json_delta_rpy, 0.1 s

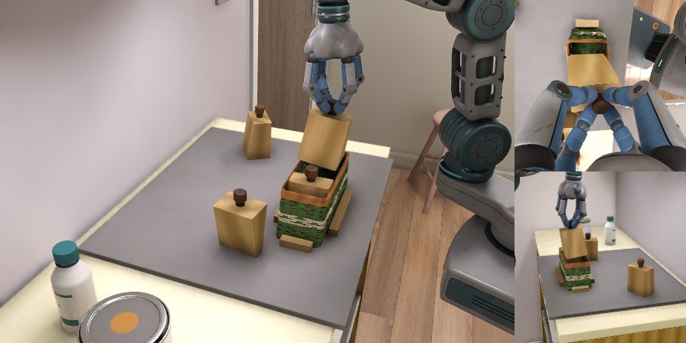R 442 167 253, -11 1 -99, -90 42 11, 18, tips 0 -19 157, 18 0 157, 0 18 157, -18 0 157. Camera -22 950 617, 56 -66 -50, -76 -65 1

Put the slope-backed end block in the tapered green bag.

{"arm": {"position": {"x": -0.2, "y": -0.6, "z": -2.4}, "rotation": {"roll": 0.4, "pitch": 0.0, "yaw": 0.0}, "grip": 0.02}}
